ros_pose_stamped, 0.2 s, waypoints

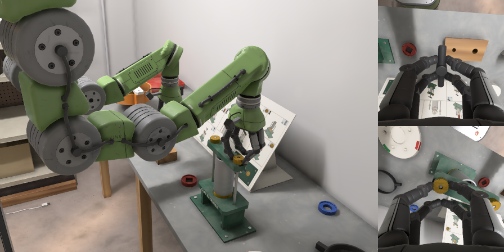R 541 -117 243, 0 0 -100, -39 92 0, 24, tips 18 -19 146, 18 20 146, -18 6 142, -18 -6 142. L 501 263 172, -1 -1 -100, -1 100 -1, 8, tips 19 13 146, 18 -11 146, -18 -11 146, -18 12 146. Base. Camera 23 -776 756, 42 78 -46, 89 -46 2
right_pose: {position: {x: 0.5405, y: -0.1172, z: 0.2434}, orientation: {x: 0.201, y: -0.979, z: -0.001, w: 0.001}}
right_gripper: {position: 0.0235}
right_thumb: {thumb_x: 0.0179, thumb_y: -0.0195, thumb_z: 0.1464}
right_index: {index_x: 0.0184, index_y: 0.0200, index_z: 0.1465}
right_middle: {middle_x: -0.0184, middle_y: 0.0056, middle_z: 0.1416}
right_ring: {ring_x: -0.0184, ring_y: -0.0058, ring_z: 0.1416}
left_pose: {position: {x: 0.5005, y: 0.2629, z: 0.1715}, orientation: {x: 0.007, y: -1.000, z: 0.005, w: 0.003}}
left_gripper: {position: 0.0075}
left_thumb: {thumb_x: 0.0187, thumb_y: 0.0130, thumb_z: 0.1457}
left_index: {index_x: 0.0184, index_y: -0.0106, index_z: 0.1461}
left_middle: {middle_x: -0.0184, middle_y: -0.0109, middle_z: 0.1461}
left_ring: {ring_x: -0.0184, ring_y: 0.0125, ring_z: 0.1459}
base: {forward: 0.0000, left: 0.0000, turn_left: 0.000}

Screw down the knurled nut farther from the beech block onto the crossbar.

right_pose: {position: {x: 0.5415, y: -0.1247, z: 0.2446}, orientation: {x: -0.033, y: -0.999, z: 0.002, w: -0.001}}
right_gripper: {position: 0.0088}
right_thumb: {thumb_x: 0.0182, thumb_y: -0.0014, thumb_z: 0.1393}
right_index: {index_x: 0.0184, index_y: -0.0060, index_z: 0.1354}
right_middle: {middle_x: -0.0184, middle_y: -0.0042, middle_z: 0.1366}
right_ring: {ring_x: -0.0184, ring_y: 0.0040, ring_z: 0.1369}
left_pose: {position: {x: 0.4999, y: 0.2627, z: 0.1719}, orientation: {x: 0.007, y: -1.000, z: 0.005, w: 0.003}}
left_gripper: {position: 0.0000}
left_thumb: {thumb_x: 0.0187, thumb_y: -0.0030, thumb_z: 0.1382}
left_index: {index_x: 0.0184, index_y: 0.0115, index_z: 0.1351}
left_middle: {middle_x: -0.0184, middle_y: 0.0125, middle_z: 0.1339}
left_ring: {ring_x: -0.0184, ring_y: -0.0105, ring_z: 0.1348}
base: {forward: 0.0001, left: 0.0000, turn_left: 0.000}
